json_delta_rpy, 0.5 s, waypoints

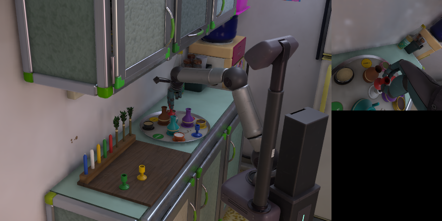R 672 23 123, -1 0 -100, 85 -53 -1, 16, tips 15 31 124, 24 62 125, 6 62 125, -10 43 56, -22 41 51. Base. Camera -867 1236 976, 72 -55 -41, -60 -80 3

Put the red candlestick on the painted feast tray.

{"arm": {"position": {"x": 20.5, "y": -121.8, "z": -31.9}, "rotation": {"roll": 0.0, "pitch": -0.5, "yaw": -1.7}, "grip": 0.02, "thumb": {"thumb_x": 1.0, "thumb_y": 12.3, "thumb_z": -3.4}, "index": {"index_x": -0.8, "index_y": -5.6, "index_z": -1.5}, "middle": {"middle_x": -0.2, "middle_y": -5.3, "middle_z": -2.3}, "ring": {"ring_x": -0.1, "ring_y": 0.3, "ring_z": -0.2}, "little": {"little_x": 0.4, "little_y": 0.0, "little_z": 0.0}}, "base": {"forward": -0.4, "left": 0.0, "turn_left": 0.0}}
